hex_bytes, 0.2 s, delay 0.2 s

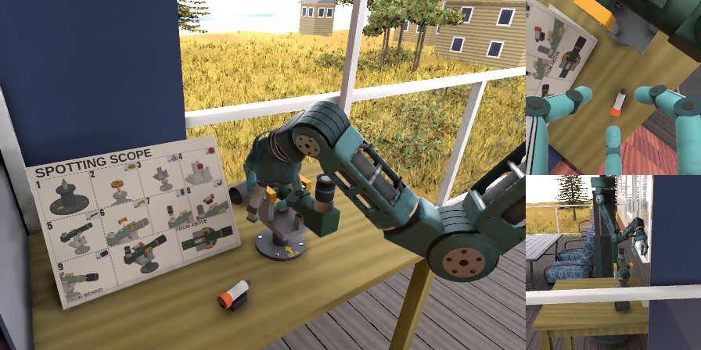R 14 362 578, -14 95 27, 58 30 -76, 57, tips 0 -37 153, 32 18 152, -32 18 153. Base. Camera 589, 2 46 89, 100 -4 0

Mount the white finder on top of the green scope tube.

6DA8959ED6B47B17139C7800800800800800800800800800800800800
